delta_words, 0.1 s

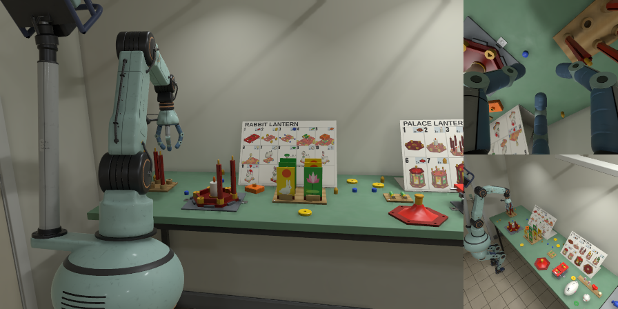R -265 272 1436, 1 100 -2, -10 2 99, 45, tips 0 -31 146, 27 15 146, -26 15 146. Base. Camera 1274, -1 21 98, 100 4 0

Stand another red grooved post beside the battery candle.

R left 34 down 6 away 32 cw 2 open 1t500500500i500500500m500500500
